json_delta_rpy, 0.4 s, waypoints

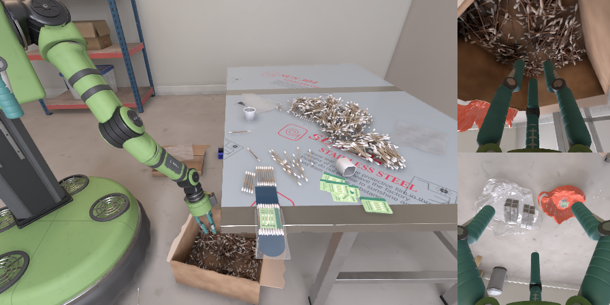R 530 -22 786, 0 0 -100, 0 100 0, 102. L 398 379 148, 36 4 -93, -35 93 -10, 30. Camera 826 19 881, -55 61 -57, 76 65 -3

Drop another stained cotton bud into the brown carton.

{"right": {"position": {"x": 0.2, "y": -0.4, "z": 0.4}}, "left": {"position": {"x": -4.5, "y": -1.8, "z": 23.6}, "rotation": {"roll": 0.0, "pitch": 0.0, "yaw": -0.1}}}
